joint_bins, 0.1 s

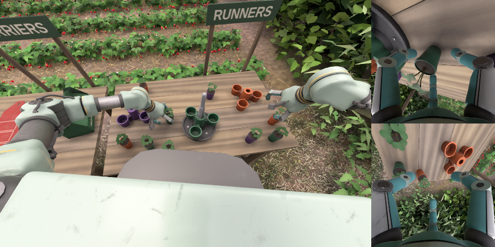R joints 61 70 -68 123 84 -93 90, 482 -368 238, 43 -7 -90, 89 -13 44, 81, tips 0 -49 146, 42 24 146, -42 24 146. L joints 57 42 -88 96 80 -58 10, 497 145 53, 19 -35 -92, -42 81 -40, 77, tips 0 49 147, 39 -23 147, -39 -23 147. Torso joints 475. Base. Camera 92 4 714, 49 4 -87, 7 -100 0

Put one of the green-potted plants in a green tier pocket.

128 128 128 128 128 128 128 146 128 128 128 128 128 128 128 128 128 128 128 128 128 128 128 128 122 128 128 128 126 129 129 129 129 129 128 128 128 128
